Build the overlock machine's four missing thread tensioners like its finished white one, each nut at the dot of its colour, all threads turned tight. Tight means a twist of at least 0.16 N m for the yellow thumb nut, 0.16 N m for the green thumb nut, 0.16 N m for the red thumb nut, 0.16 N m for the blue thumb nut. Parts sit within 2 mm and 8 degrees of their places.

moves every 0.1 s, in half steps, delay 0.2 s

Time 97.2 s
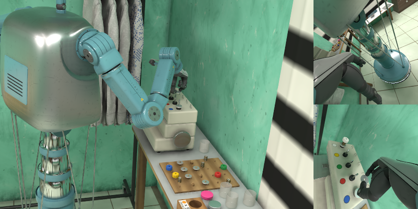C523 R536687706500600500563500577012t518528607i517564608m507545563e504682631 L387735742494600506438491578096t515512623i521394624m504394625e321644772

R498514509t499501499m500499502
R499510502m500499503
R500504500
R500502500i500497499
hold
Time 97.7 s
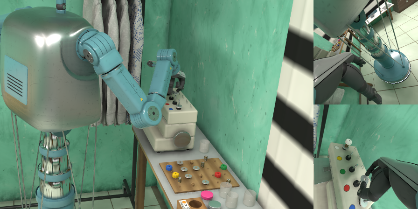C523 R534691711500600500563500578012t517528607i518564608m507544565e503683634 L387735742494600506438491578096t515512623i521394624m504394625e321644772

hold
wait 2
R502502501
R502506501
R500508500
R500510500
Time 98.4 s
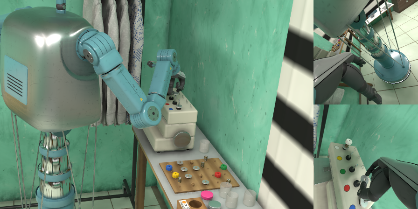C523 R535691711500600500563500578012t517528607i517564608m507544566e503683634 L387735742494600506438491578096t515512623i521394624m504394625e321644772

R500508500
hold
hold
R500500500
hold
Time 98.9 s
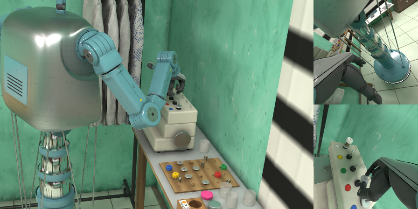C523 R535693711500600500563500578012t517528607i517564608m507544566e502684634 L387735742494600506438491578096t515512623i521394624m504394625e321644772

hold
R500514500
R500528500
R500534500
R500532500
R500522500
R500514500
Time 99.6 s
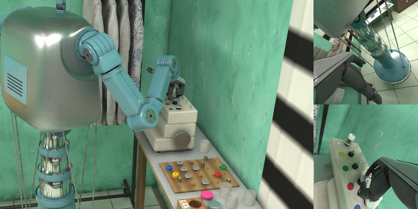C523 R535698711500600500563500578012t517528607i517564608m507544566e500685632 L387735742494600506438491578096t515512623i521394624m504394625e321644772

Rm500500501
R500502500t500502498i501496498
Rt500503498i501495498m500500499
Rm500500498
hold
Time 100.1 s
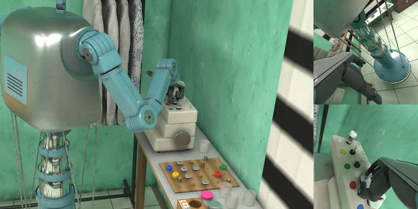C523 R535701711500600500563500578012t517528607i518565608m507544566e499686631 L387735742494600506438491578096t515512623i521394624m504394625e321644772

Rt500501499i501497499
Rt500499500i500499500m500500501
Ri500501500
Rt500498500i500502500
Rt500497500i500503500m500500501
Rt499497500i499504500
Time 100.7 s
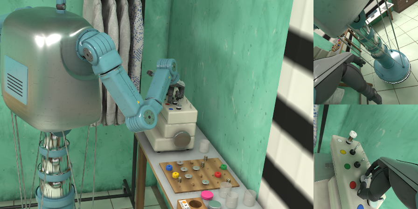C523 R535701711500600500563500578012t517527607i518564608m507544565e499686631 L387735742494600506438491578096t515512623i521394624m504394625e321644772

Rt499497500i499504500
hold
Rt500499500
hold
R500486500
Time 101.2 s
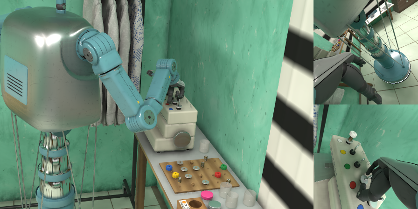C523 R535701711500600500563500578019t516523606i517570608m507544566e499686631 L387735742494600506438491578096t515512623i521394624m504394625e321644772

R500460500
R503438487
R511430462m500499503
R520446433m500499505
R528472411i500500499m500500506
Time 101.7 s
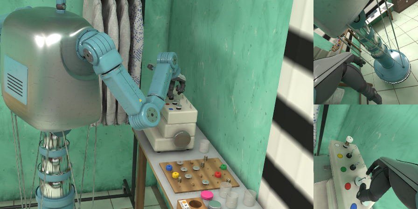C523 R535692709501600500563499578019t516523606i517570608m507544566e502684632 L387735742494600506438491578096t515512623i521394624m504394625e321644772

R531494398m500500505
R532504394e478492414
R532514396e466496419
R533530399e457498427
R533546405
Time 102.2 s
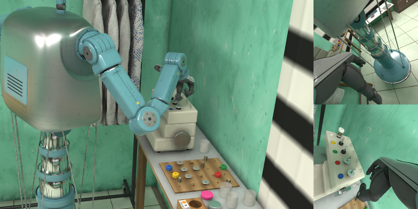C523 R543687684500600501563499578019t517523606i517570607m507543574e502680615 L387735742494600506438491578096t515512623i521394624m504394625e321644772

R531562414
R530572421
R528578427
R526580428
R526580428
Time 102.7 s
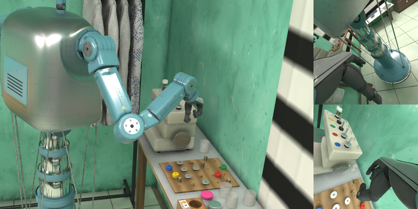C523 R551701661500600501563499578019t517523606i517570607m507543574e489681599 L387735742494600506438491578096t515512623i521394624m504394625e321644772

R528582429
R528582429
R526582428
R526580428
R525576433e504504508
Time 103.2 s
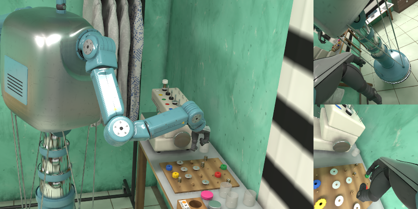C523 R558723642500600501563500578019t517523606i517570607m507543574e480681594 L387735742494600506438491578096t515512623i521394624m504394625e321644772

R525566440
R520556451
R515542463
R509530474
R506518484
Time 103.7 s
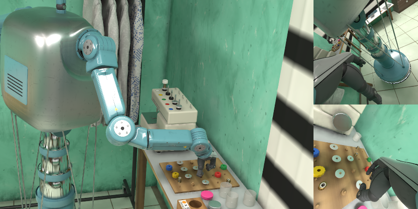C523 R564741627500600501563499578019t517523606i517570607m507543574e482681595 L387735742494600506438491578096t515512623i521394624m504394625e321644772

R505510491
R503504497
R501502498
hold
hold
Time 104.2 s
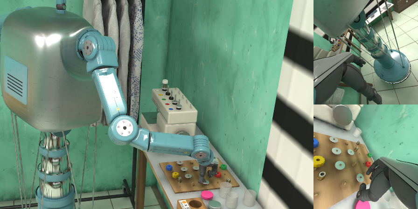C523 R566744623500600500563500578019t517523606i517570607m507543574e484681596 L387735742494600506438491578096t515512623i521394624m504394625e321644772

hold
R497506510
R497512519
R497518516
R500520506
R500518500
R500512500
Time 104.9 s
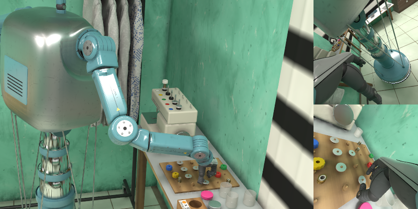C523 R565746626500600500563500578019t517523606i517570607m507543574e484682598 L387735742494600506438491578096t515512623i521394624m504394625e321644772

hold
hold
hold
Rt501505500i501495500
hold
hold
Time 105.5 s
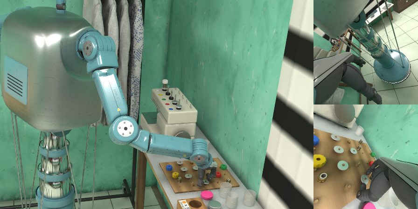C523 R565749626500600500563500578019t517523606i517570607m507543574e484683599 L387735742494600506438491578096t515512623i521394624m504394625e321644772

Rt500502500i500495501
Ri499500500
Rt500499499i500499499
Rt500502498i500497498m500500498
Rt500503498i501495498m500500497
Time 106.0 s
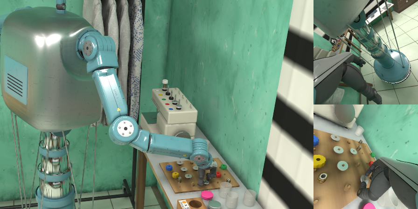C523 R565749626500600500563499578012t517527607i517565608m507543574e484683599 L387735742494600506438491578096t515512623i521394624m504394625e321644772

Rm500500497
Rt500505498i501494498m500500497
R500490500t500503499i500495499m500500497
R500470500t500501499i500496499m500500497
R498446506m500500497
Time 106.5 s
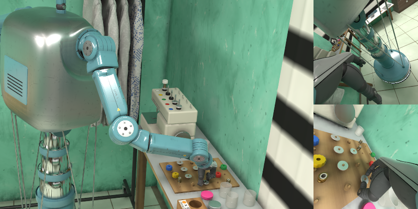C523 R565749626500600500563500578011t517528606i518565607m507544570e484683599 L387735742494600506438491578096t515512623i521394624m504394625e321644772

R493426518t500501499m500501498
R486418535
R478418554
R473422566t500502499
R471424572t500503499i501495498m500500499
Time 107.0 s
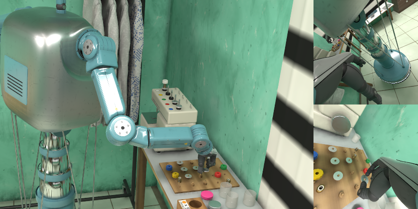C523 R564734630501600500563500578012t517528606i517565608m507544566e482680594 L387735742494600506438491578096t515512623i521394624m504394625e321644772

R472424573m500500498
R472424573t500504498i501494497m500500497e515504513
R471424572i501493497e521504518
R471424572
R472424573
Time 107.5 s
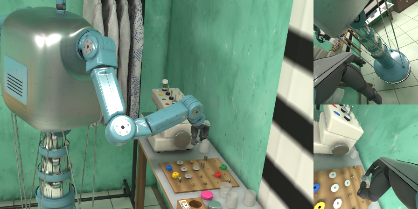C523 R557716646501600500563500578012t517528607i518564608m507545565e482680594 L387735742494600506438491578096t515512623i521394624m504394625e321644772

R471426575
R471432578
R470438582
R468450591
R469466596e548504574
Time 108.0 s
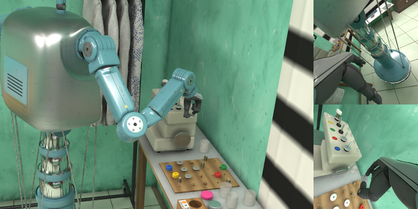C523 R549696666501600500563500577012t517528607i518564608m507544563e493679600 L387735742494600506438491578096t515512623i521394624m504394625e321644772

R467480601
R468490604
R469498599
R472504589
R478508570
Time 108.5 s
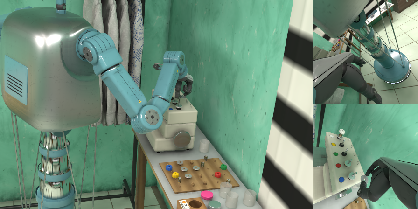C523 R541686690501600500563500577012t517528607i518564608m507544563e504680619 L387735742494600506438491578096t515512623i521394624m504394625e321644772

R483514551t500503498i501495498m500501499
R490518531t500501499i501497499m500500501
R496516515m500500502
R499512504m500499503
R500508500
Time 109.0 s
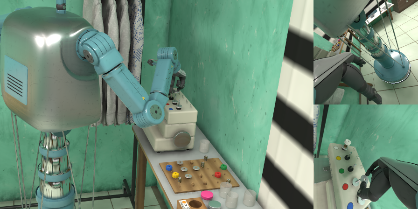C523 R535689710501600500563500577012t517528607i518564608m507545563e505681633 L387735742494600506438491578096t515512623i521394624m504394625e321644772

R500504500
hold
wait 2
R502502501
R502506501
R500508500
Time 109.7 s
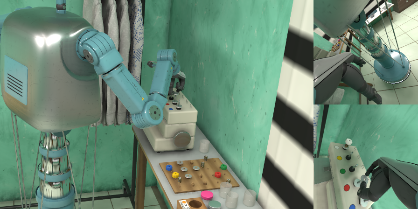C523 R535691710500600500563500578012t517528607i518564608m507544566e504682633 L387735742494600506438491578096t515512623i521394624m504394625e321644772

R498508499
R500508500
hold
hold
hold
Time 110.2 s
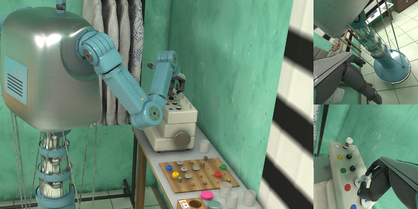C523 R535693711500600500563500578012t517528607i518565608m507544566e504683632 L387735742494600506438491578096t515512623i521394624m504394625e321644772

R500512500
R500526500
R498532499
R500528500
R500522500i500496498m500500501
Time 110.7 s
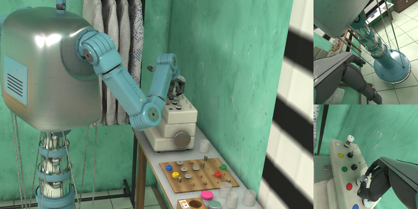C523 R535696711500600500563500578012t517528607i518564608m507544566e502683631 L387735742494600506438491578096t515512623i521394624m504394625e321644772

R500512500
hold
hold
hold
Ri500498499
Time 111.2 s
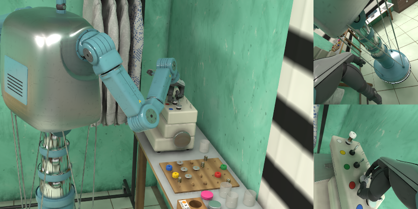C523 R535700711500600500563500578012t518528607i518564608m507544567e501684630 L387735742494600506438491578096t515512623i521394624m504394625e321644772

Rt500500499i500499500
Rt500499500i500501500
Rt500498500i500502500
Rt500497501i500503500
Rt500496500i500504500
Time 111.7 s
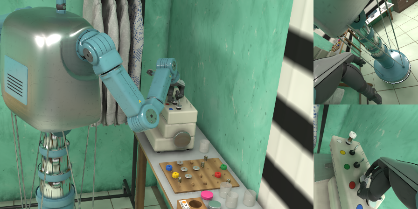C523 R535700711500600500563500578012t518527606i517565608m507544567e501685630 L387735742494600506438491578096t515512623i521394624m504394625e321644772

Rt500498500
hold
R500486500
R500460500
R504440485i499501500m500500502
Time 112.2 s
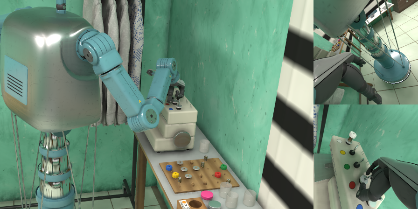C523 R535700711500600500563500578018t518524607i517569608m507544567e501684630 L387735742494600506438491578096t515512623i521394624m504394625e321644772

R512434458t499500500m500499504
R521448429500498500500m500500505
R530474405499494502500m500500505
R534496395499494502500e485486409
R532508394500494500500e471490407
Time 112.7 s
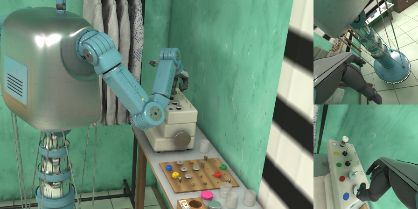C523 R538686700501600500562499578018t517524607i517570608m507544571e506680626 L387735742494600506438491578096t515512623i521394624m504394625e321644772

R527526400500494500500m500500501e458494413
R519552409500494500500e445502422
R512576427500494500500e435510440
R503594447497494500500e434516460
R497604461497494500500
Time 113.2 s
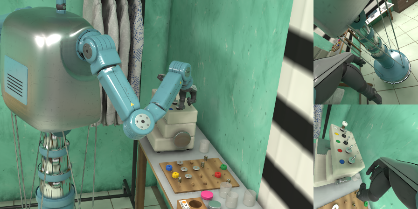C523 R544692676500600501558499582018t517524607i517570608m507544574e497678603 L387735742494600506438491578096t515512623i521394624m504394625e321644772

R493610468500494500500 L500500500
R495610469500494500500
R493608471498494499500
R493602474498494499500
R494592476500494500500
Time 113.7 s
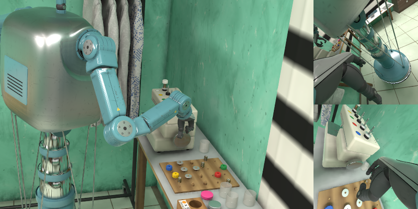C523 R544721664500600500553500585018t517524607i517570608m507544574e481682596 L387735742494600506438491578096t515512623i521394624m504394625e321644772

R494576479500496500500
R496558483e486508507
R498538490500498500500e491508508
R500524494
R500514497
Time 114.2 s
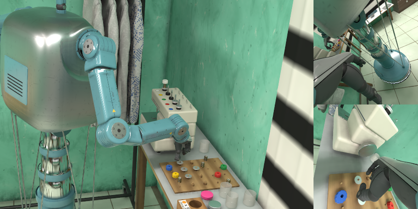C523 R542742659500600500549500587018t517524607i517570608m507544574e475684596 L387735742494600506438491578096t515512623i521394624m504394625e321644772

hold
R500502500
hold
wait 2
R497504510
R495510519
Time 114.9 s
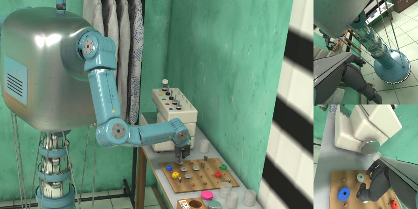C523 R542744658500600500549500587018t517524607i517570608m507544574e475685597 L387735742494600506438491578096t515512623i521394624m504394625e321644772

R497518516
R500520506
R500518500
R500512500
hold
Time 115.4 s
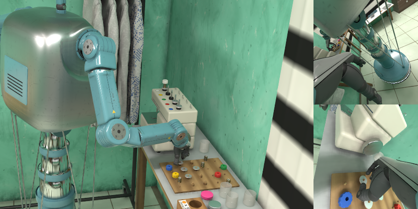C523 R542748661500600500549500587018t517524607i517570608m507544574e475686599 L387735742494600506438491578096t515512623i521394624m504394625e321644772

hold
hold
Rt501505500i501495500
hold
Ri501495500
Rt500501500i500495500
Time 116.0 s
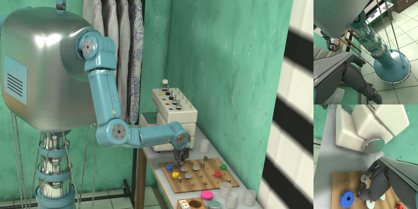C523 R542749661500600500549500587015t517526607i517568608m507544574e475686599 L387735742494600506438491578096t515512623i521394624m504394625e321644772

Rt500499499i500498499
Rt500502498i501496498m500500498
Rt500504497i501495497m500500497
Ri501496498m500500497
Rt500505498i501494498m500500497
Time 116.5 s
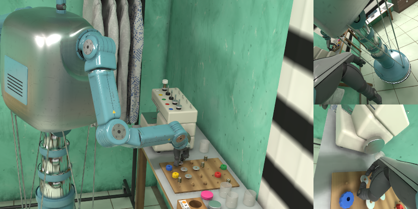C523 R542749661500600500549500587013t518527606i518565608m507544573e475686599 L387735742494600506438491578096t515512623i521394624m504394625e321644772

Rt500502499i501495499m500500497
R500490500i500496499m500500497
R498470499m500500497
R510446503t499502499
R529430512500502500500
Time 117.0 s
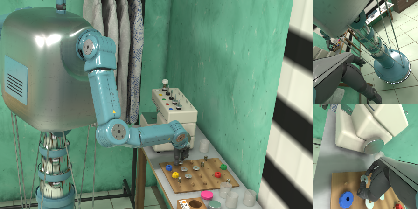C523 R542748661500600500549500587012t518527607i517565608m507544568e475686599 L387735742494600506438491578096t515512623i521394624m504394625e321644772

R534416521500504500500
R523402525500506500500
R507394526500506500500e527492505
R499390526500506500500
R495390527500506500500
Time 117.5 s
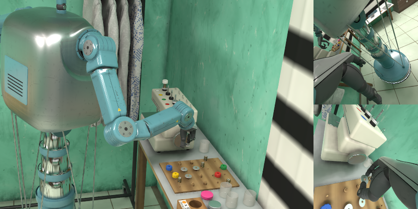C523 R547726665500600500552500586012t518527607i517565608m507544567e481683598 L387735742494600506438491578096t515512623i521394624m504394625e321644772

R495390527500506500500i501496498
R493394533500506500500t500503499i501495498
R488400545502504501500t500503498m500501499
R483416564502504501500
R477440583500506500500m500501498e556496570
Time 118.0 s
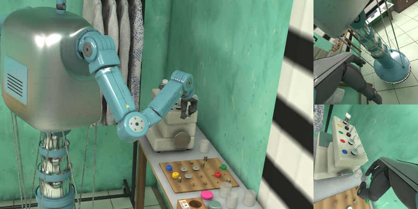C523 R546698673501600500556500583012t518527607i518565608m507544567e492680600 L387735742494600506438491578096t515512623i521394624m504394625e321644772

R473464597500506500500t500504498i501494497m500500498e544506587
R468484606500506500500i501493497m500500498
R468496609502506501500t499505498
R468500609502506501500m500500499
R469502602
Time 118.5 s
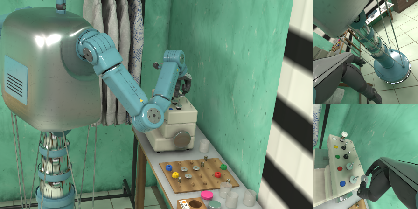C523 R539686697500600500561500580013t518527607i517565608m507545564e505679619 L387735742494600506438491578096t515512623i521394624m504394625e321644772

R471504593500502500500t500505498
R477508574501502498500t500504498
R483514554t500502499i501495498
R489518532i501496498m500500501
R496518515m500500502
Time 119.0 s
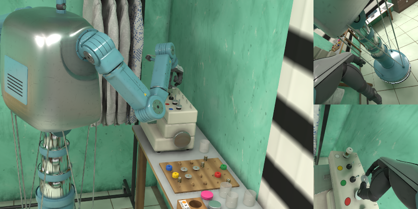C523 R532687720500600500563500578013t517527607i517565608m507545563e506680642 L387735742494600506438491578096t515512623i521394624m504394625e321644772

R499514504m500500503
hold
R500502500
hold
hold
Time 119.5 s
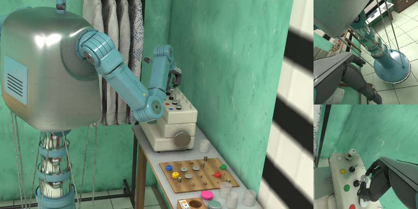C523 R531691724500600500563499578013t517527607i518565608m507545566e505681644 L387735742494600506438491578096t515512623i521394624m504394625e321644772

hold
R500502500
R502502501
R502506501
R500508500
R500510500
R501508498
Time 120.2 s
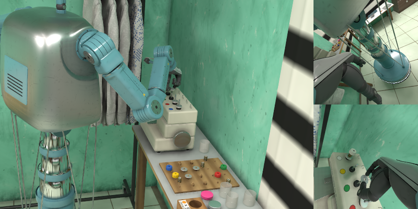C523 R531691724500600500563499578013t517527607i518565608m507545566e504681644 L387735742494600506438491578096t515512623i521394624m504394625e321644772

R500506500
R500502500
hold
hold
R500514500
R500528500
